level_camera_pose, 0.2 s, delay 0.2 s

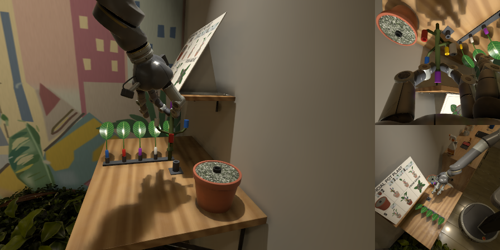R -44 112 558, 38 82 43, -77 2 64, 6, tips 0 -15 175, 30 97 176, 0 14 178, -30 97 176. Camera 368, 1 26 96, 100 -5 0
R489528390538582543423502564006t500500500i500500500m500500500r500500500

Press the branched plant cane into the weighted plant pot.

R499524381526582550412499547000t500531482i500498501m500451467r500498501
